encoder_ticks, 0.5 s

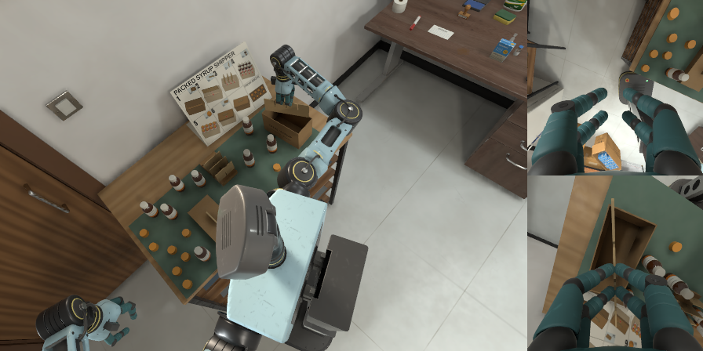R joints 113 112 -98 88 -99 103 63, 261 -649 217, 0 0 -100, -5 100 0, 0, tips 19 -7 131, 19 6 131, -19 7 131, -19 -7 131. L joints -13 126 28 118 -54 83 -51, 386 274 329, 0 0 -100, 0 -100 0, 20, tips 19 18 131, 19 -18 131, -19 -18 131, -19 18 131. Torso joints 780. Base. Camera -62 119 1148, 27 -39 -88, -92 -36 -12
3329,3323,935,3051,923,3220,2761,0,19,-7,131,19,6,131,-19,7,131,-19,-7,131,1897,3486,2368,3391,1438,2990,1469,20,19,18,131,19,-18,131,-19,-18,131,-19,18,131,780,0,0,2048

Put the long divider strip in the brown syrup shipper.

3288,3337,823,3057,933,3071,2719,0,19,4,125,19,-11,121,-19,-13,121,-19,12,121,1897,3487,2368,3390,1438,2990,1469,20,19,18,131,19,-19,131,-19,-19,131,-19,19,131,780,0,0,2048
